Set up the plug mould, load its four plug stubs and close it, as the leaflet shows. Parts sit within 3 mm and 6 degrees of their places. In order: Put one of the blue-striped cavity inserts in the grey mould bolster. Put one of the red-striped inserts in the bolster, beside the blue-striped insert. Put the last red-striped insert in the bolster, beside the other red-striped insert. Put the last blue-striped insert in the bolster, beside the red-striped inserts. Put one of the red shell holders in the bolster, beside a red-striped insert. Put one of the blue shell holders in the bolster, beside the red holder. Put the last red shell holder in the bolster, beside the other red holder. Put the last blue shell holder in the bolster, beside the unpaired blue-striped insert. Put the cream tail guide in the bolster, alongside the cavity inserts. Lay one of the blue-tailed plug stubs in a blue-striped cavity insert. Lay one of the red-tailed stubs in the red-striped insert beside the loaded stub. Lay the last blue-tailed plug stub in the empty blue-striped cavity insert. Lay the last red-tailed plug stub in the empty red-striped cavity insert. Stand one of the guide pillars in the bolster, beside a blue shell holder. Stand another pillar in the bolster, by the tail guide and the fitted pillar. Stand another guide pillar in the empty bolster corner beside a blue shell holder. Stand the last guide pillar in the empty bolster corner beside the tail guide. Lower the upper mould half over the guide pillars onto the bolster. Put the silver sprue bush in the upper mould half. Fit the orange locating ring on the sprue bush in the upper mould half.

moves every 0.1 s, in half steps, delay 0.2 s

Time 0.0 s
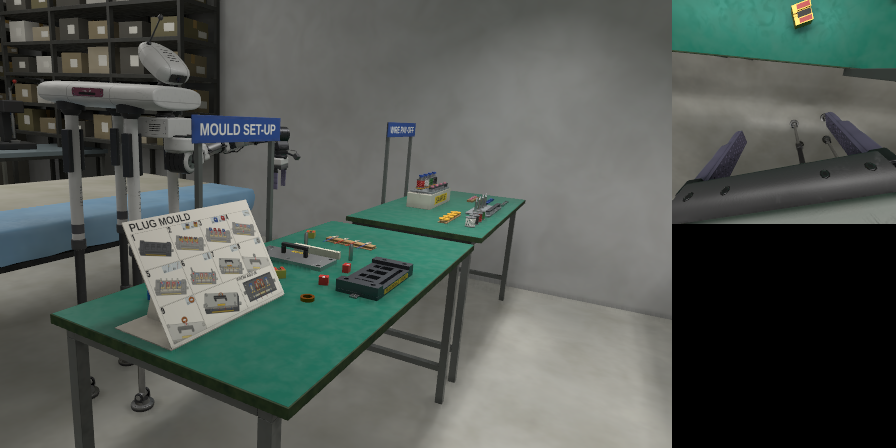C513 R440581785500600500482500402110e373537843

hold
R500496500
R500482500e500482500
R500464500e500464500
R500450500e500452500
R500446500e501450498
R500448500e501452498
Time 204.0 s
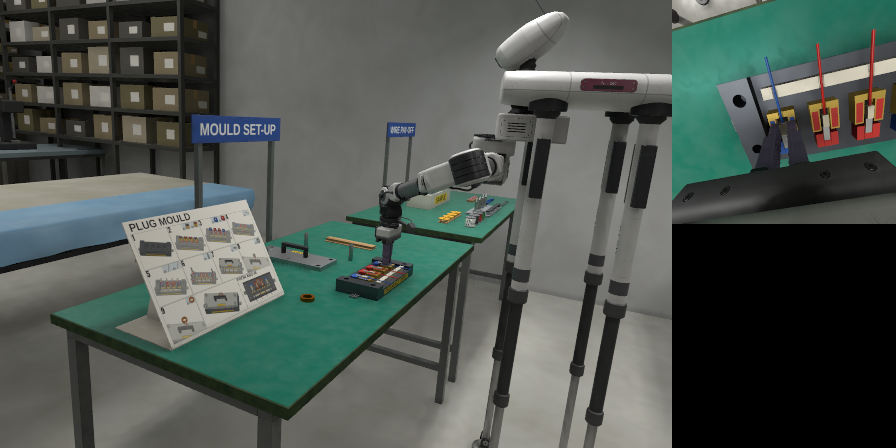C513 R549620639500600500452500412011e588528565

hold
hold
hold
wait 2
R499480502500502500521
R494460506500504500500
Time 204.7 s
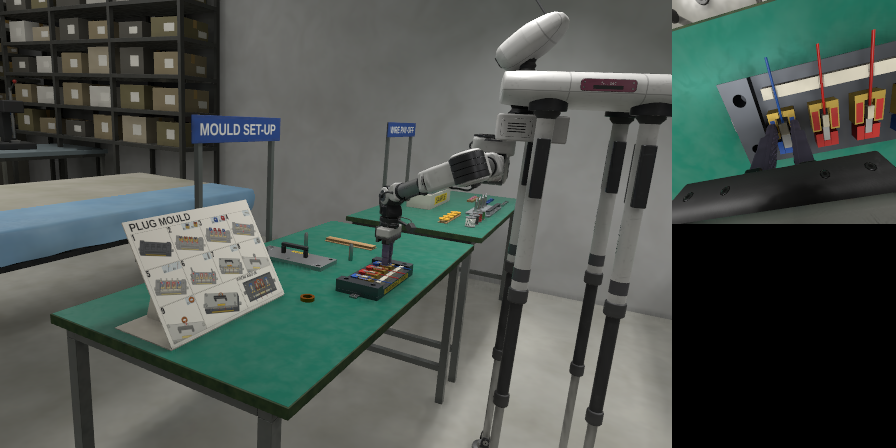C513 R549620639500600500452500412019e588528565

R477446523500510500500
R454446545500516500500
R435458566500520500500
R426472576499522497500
R421484581501522498500
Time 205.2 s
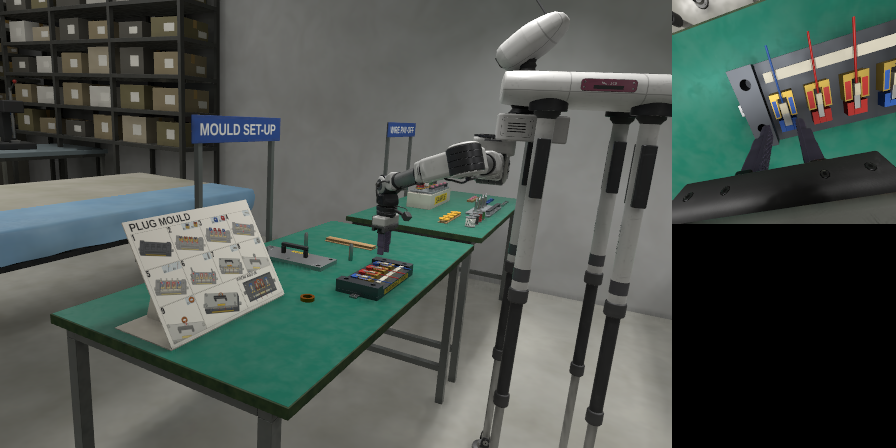C513 R544610644500600500447500415039e584523568

R420490582500522500500
R420494582499522502500
R419494584500524500500e428520580
R418494581502524501500
R420496582502522501500
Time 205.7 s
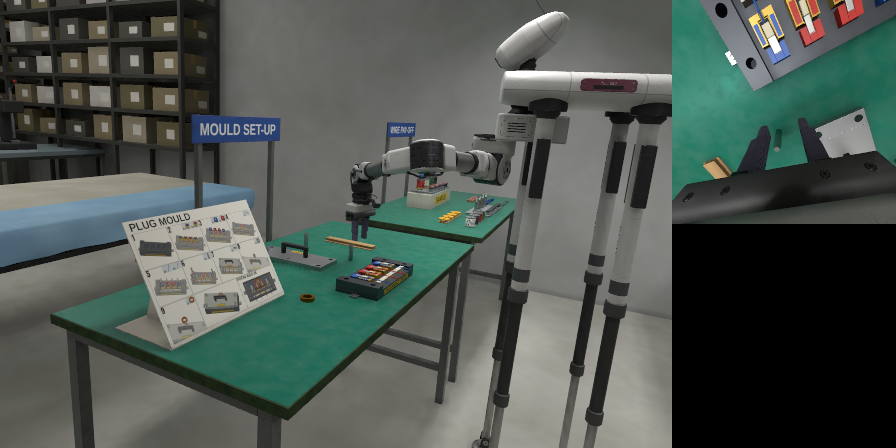C513 R526605662501600500432500426040e561524587

R418496581501522503500
R418494581499522502500
R418494581499522502500
R420496582502522501500
R418498581502522501500
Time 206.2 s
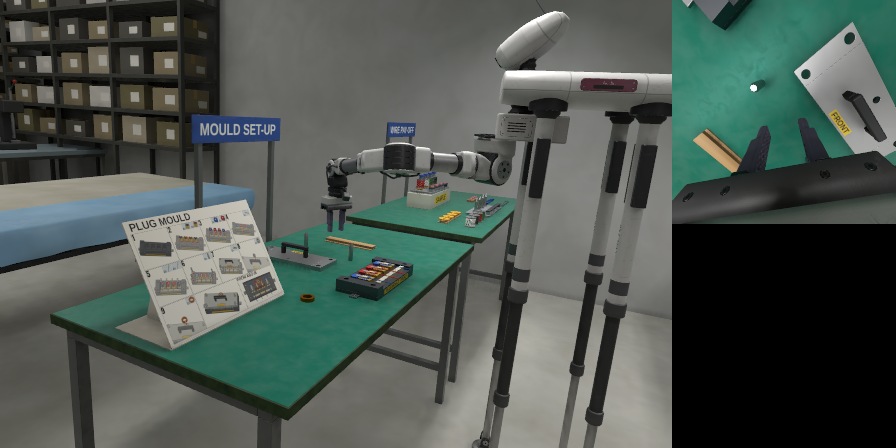C513 R502604686501600500417501443040e546529610

R419502580501522503500
R425510574499522502500
R437518562499518502500
R460526539501512503500
R481530516501506503500
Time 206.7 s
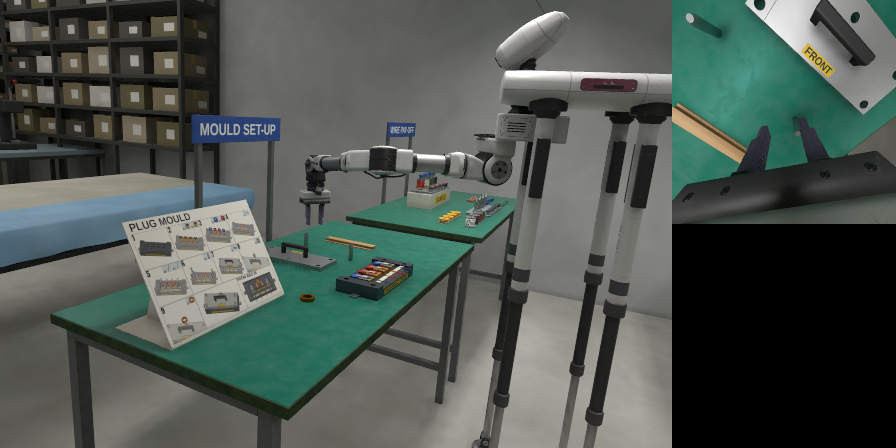C513 R481604706501600500408501461040e539533639

R492520502
hold
R498500499
hold
R498502499
